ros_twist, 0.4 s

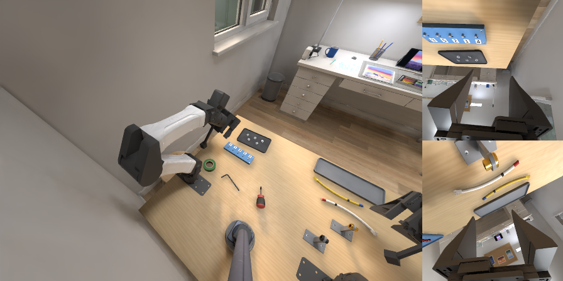R 319 -328 123, 61 19 -77, 6 95 29, 75. L 308 303 109, 68 -6 -73, 17 98 8, 75. Camera -101 48 639, 48 39 -78, 63 -78 0

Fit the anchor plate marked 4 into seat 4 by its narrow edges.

right_twist: {linear: {x: 0.000, y: 0.000, z: 0.000}, angular: {x: 0.00, y: 0.00, z: 0.00}}
right_gripper: {position: 0.075}
left_twist: {linear: {x: 0.104, y: -0.092, z: -0.025}, angular: {x: -0.01, y: 0.14, z: 0.03}}
left_gripper: {position: 0.075}
